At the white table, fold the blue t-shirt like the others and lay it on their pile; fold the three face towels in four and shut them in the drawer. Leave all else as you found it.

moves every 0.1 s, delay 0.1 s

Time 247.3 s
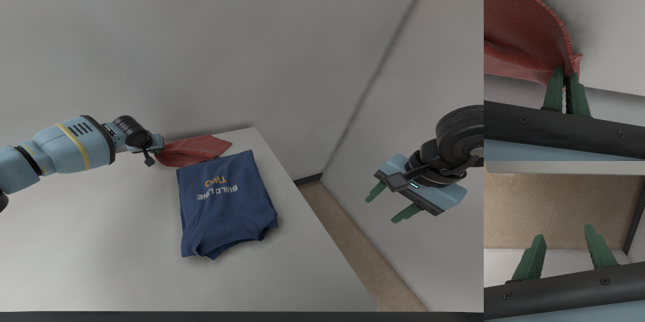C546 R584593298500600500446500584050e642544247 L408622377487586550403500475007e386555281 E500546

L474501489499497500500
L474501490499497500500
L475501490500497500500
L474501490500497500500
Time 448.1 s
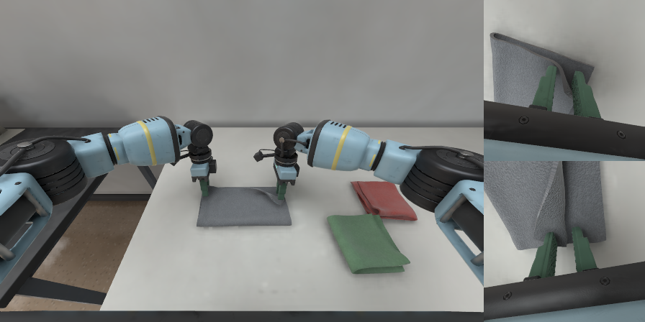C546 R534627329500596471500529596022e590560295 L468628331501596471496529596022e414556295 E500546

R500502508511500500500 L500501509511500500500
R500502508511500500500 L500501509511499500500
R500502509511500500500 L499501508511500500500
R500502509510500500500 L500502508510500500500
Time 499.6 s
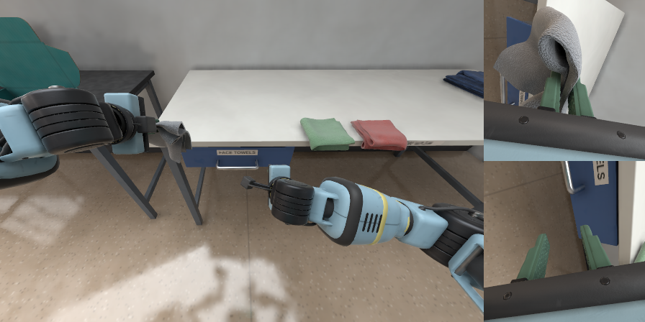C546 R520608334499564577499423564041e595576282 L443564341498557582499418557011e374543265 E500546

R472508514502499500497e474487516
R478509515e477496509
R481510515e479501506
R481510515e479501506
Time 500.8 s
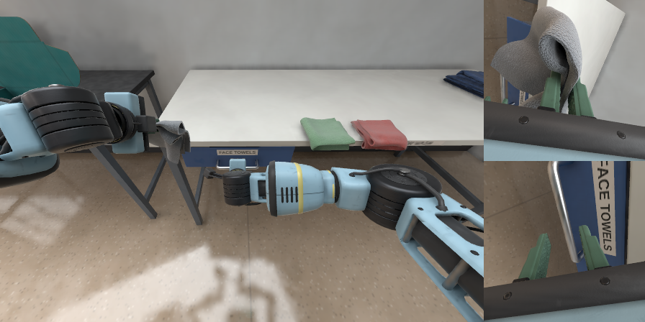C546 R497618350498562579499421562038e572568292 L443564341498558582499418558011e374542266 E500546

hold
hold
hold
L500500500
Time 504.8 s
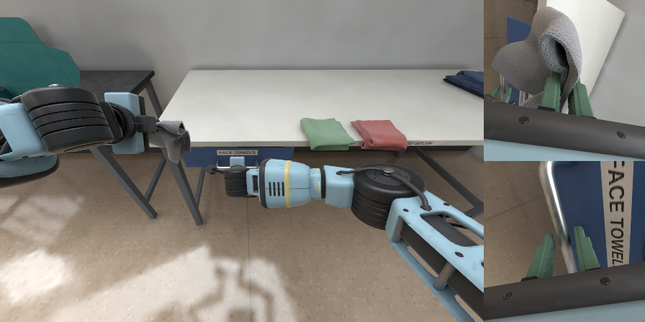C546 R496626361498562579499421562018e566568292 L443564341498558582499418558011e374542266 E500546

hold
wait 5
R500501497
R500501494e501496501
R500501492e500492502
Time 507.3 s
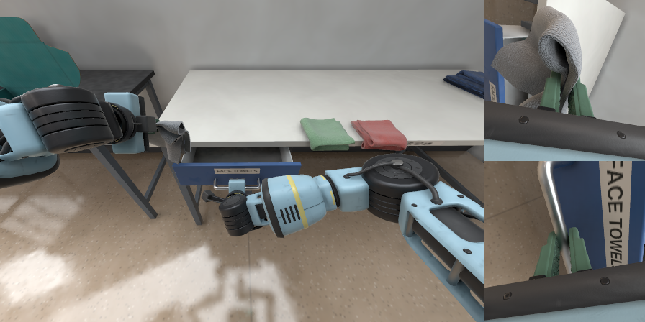C546 R497626336498561579499421561014e569563293 L443564341498558582499418558011e374543266 E500546

R501501477e494490503
R502501477e495493502
R502501478
R502501480
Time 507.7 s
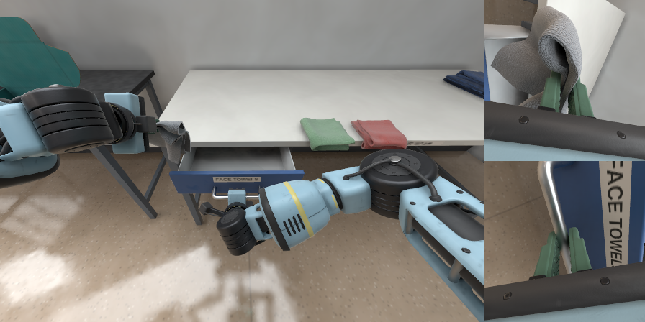C546 R497626327498561579499421561014e568561294 L443564341498558582499418558011e374543266 E500546

R502501487
hold
hold
hold
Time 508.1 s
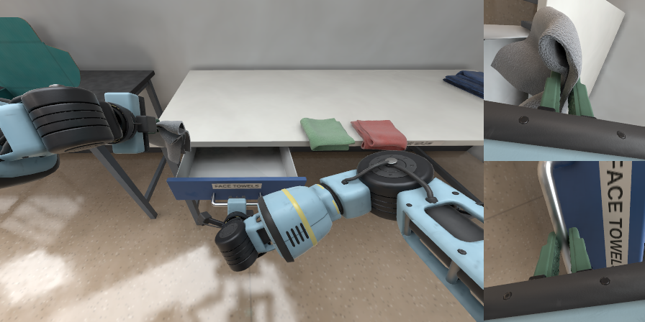C546 R497626321498561579499421561014e567562294 L443564341498558582499418558011e374543266 E500546

hold
R501501493499501500506
R501501486e494496501
R501501482e490491502
R500501483e491494502
R500501484e494498501
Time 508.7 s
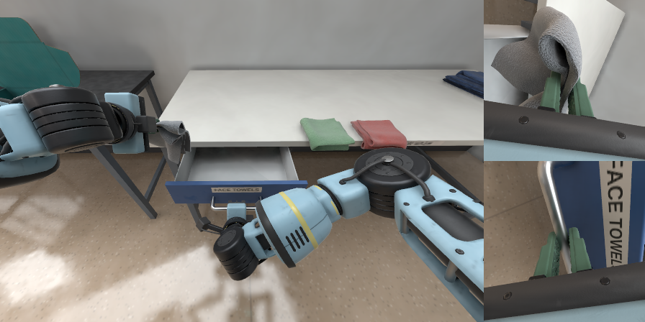C546 R497626316498561579499421561014e564560294 L443564341498558582499418558011e374543266 E500546

R499501483e491497501
R499501483e488493501
R499501484e490496500
R499501489
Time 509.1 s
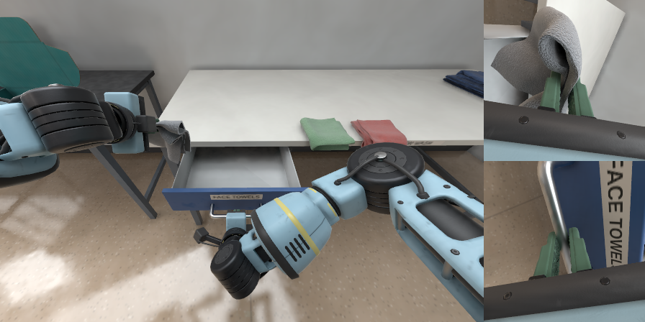C546 R497625310498561579499421561014e561558294 L443564341498558582499418558011e374542266 E500546

hold
hold
hold
R499501493e493495501
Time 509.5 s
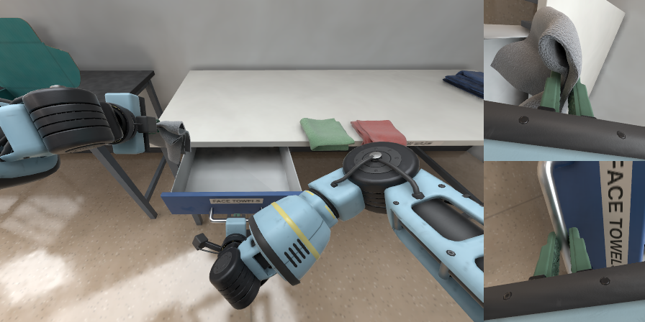C546 R497626307498561579499421561014e560558294 L443564341498558582499418558011e374543266 E500546

R499501486e487491501
R499501482e487495500
R499501483e486495499
R499501483e485493499
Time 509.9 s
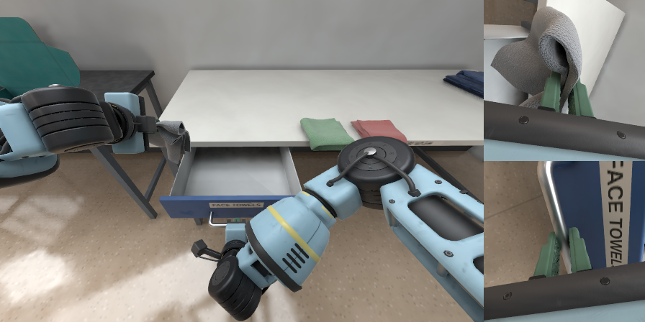C546 R497626302498561579499421561014e554554294 L443564341498558582499418558011e374542266 E500546

R499501485e488496499
R499501490
hold
hold
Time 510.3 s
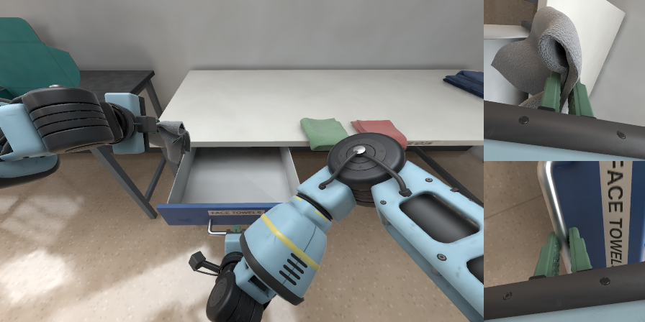C546 R497626298498561579499421561014e551553294 L443564341498558582499418558011e374543266 E500546

hold
R499501493e495500499
R499501487e490498499
R499501484e487498498
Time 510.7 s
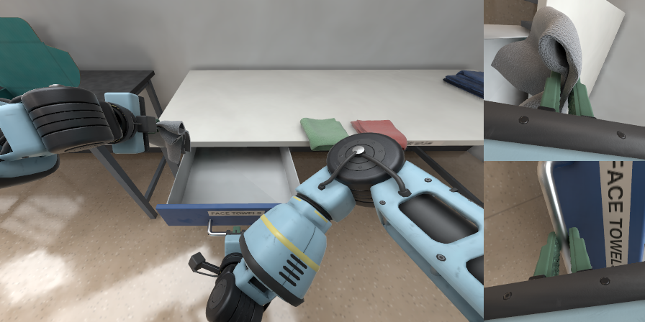C546 R497626297498561579499421561014e550553294 L443564341498558582499418558011e374543266 E500546

R499501485499500500500e488498498
R499501485
R499501486
R499501491
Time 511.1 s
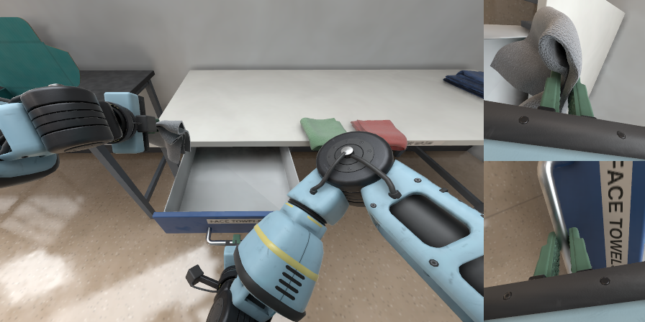C546 R497625291499561579499421561014e546552293 L443564341498558582499418558011e374542266 E500546

hold
hold
hold
R499500494
R499500490
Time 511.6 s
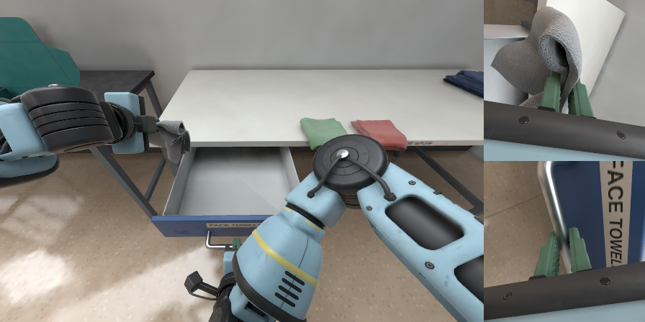C546 R497625289499561579499421561014e545553293 L443564341498558582499418558011e374542266 E500546

R499500488
R499500489
R499500489
R499500490
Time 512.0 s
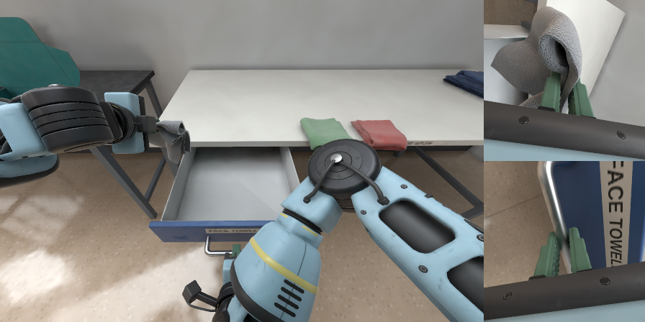C546 R497625284499561579499421561014e543555292 L443564341498558582499418558011e374542266 E500546

R499500493
hold
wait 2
R499500498
R499500495
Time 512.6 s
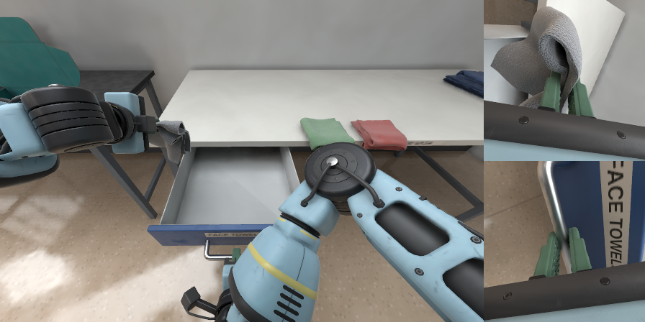C546 R497625282499561579499421561014e542556292 L443564341498558582499418558011e374542266 E500546

R499500491
R499500489
R499500488
R499500489
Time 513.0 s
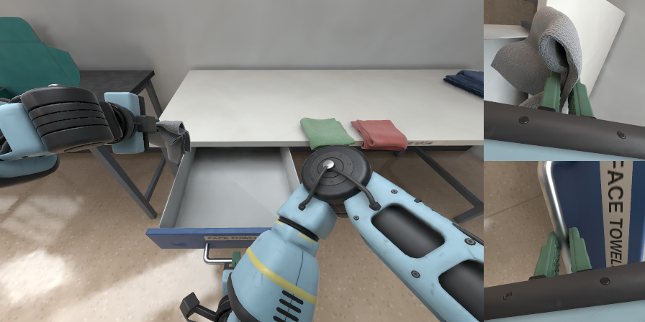C546 R497625280499562579499421561014e540557291 L443564341498558582499418558011e374542266 E500546

R499500490
R499500493
hold
hold
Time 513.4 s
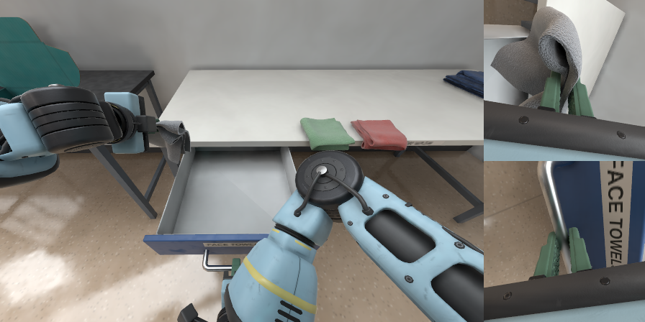C546 R497625276499562579499421561014e538559290 L443564341498558582499418558011e374542266 E500546

R499500499500500501512
hold
R499500500500500500500
hold
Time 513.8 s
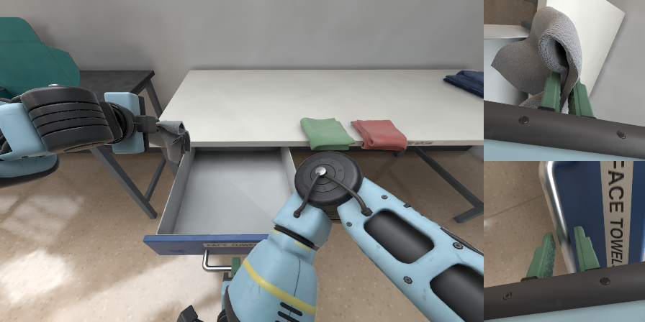C546 R497626276498561579499421561026e538560290 L443564341498558582499418558011e374542266 E500546

R500500501500500500512
hold
R500499499499500500500
R500495495497500500500
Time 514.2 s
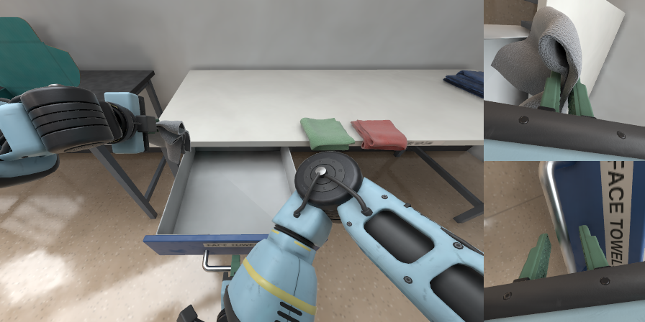C546 R497626276498562579499421562038e538560290 L443564341498558582499418558011e374542266 E500546

R501491490495500500500e499489502
R502489488493500500500e499486502
R501488488493500500503e500485503
R502486494491500500500e506477505
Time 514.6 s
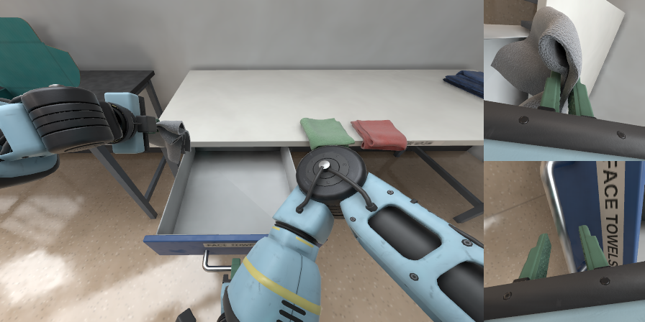C546 R497623272498567574499426567038e538556291 L443564341498558582499418558011e374543266 E500546

R503484500489500499500e517472509
R504483504487500499500e524471508
R503482504487500500500e525467507
R503481504488500500500e526472505
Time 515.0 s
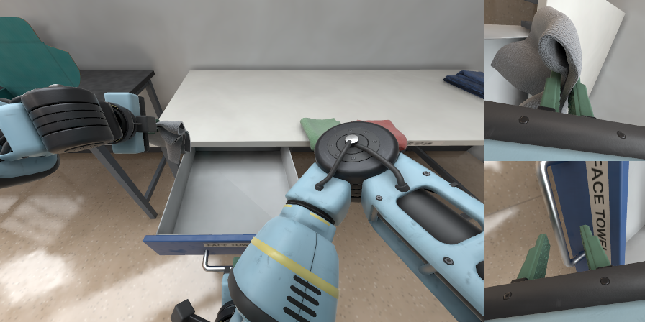C546 R498616272499578563498437578041e544546293 L443564341498558582499418558011e374543266 E500546

R504481504488500500500e532481505
R508478508487500500500e541482504
R512475513486499500500
R514472515486500500500
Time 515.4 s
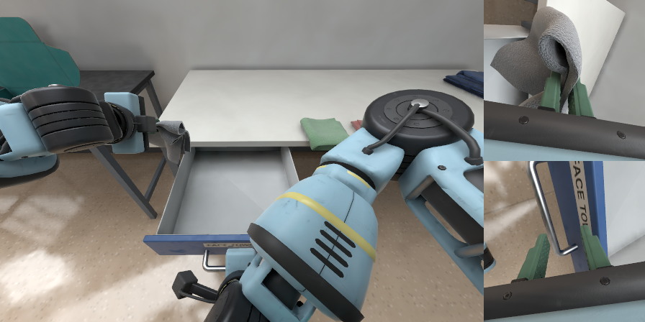C546 R501607274499588547499453588041e557535295 L443564340498558582499418558011e374542266 E500546

R515473516487500500504
R521481521494500500500
R529488527501500500509
R533492529504500500500
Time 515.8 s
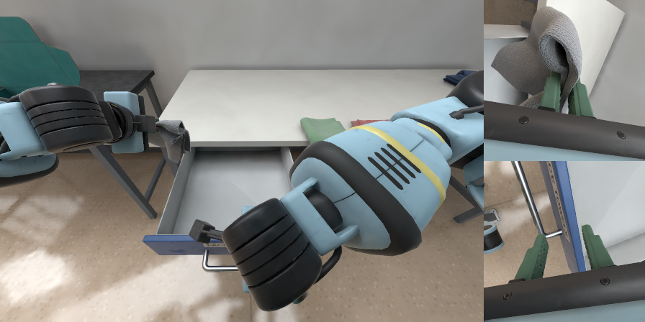C546 R508596281499595532498468595045e578529293 L443563340498557582499418557011e374542266 E500546

R533492530505500500505e543493485 L501500500499500500500
R533491530505500500500 L506502502496500500500
R533491530505500499505 L511503505493500500500
R533492530505500500500 L514504506491500500500
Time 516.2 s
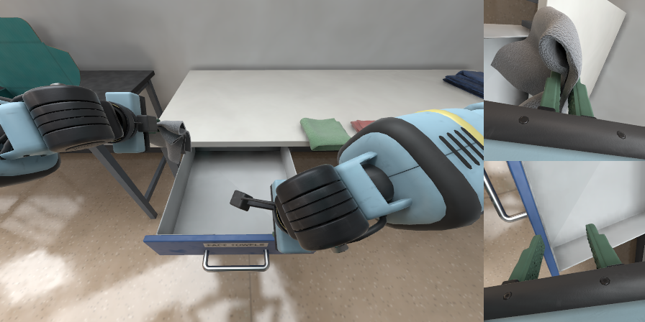C546 R522593294498593538498462592055e597528287 L444564341499559581499419559011e375542267 E500546

R533492530506501500507 L514504506491500500500
R534496528507501500500e535501477 L514504506492500500500
R536500527509500500507 L514503506492500499500
R536502526509500500500 L514503505491500500500
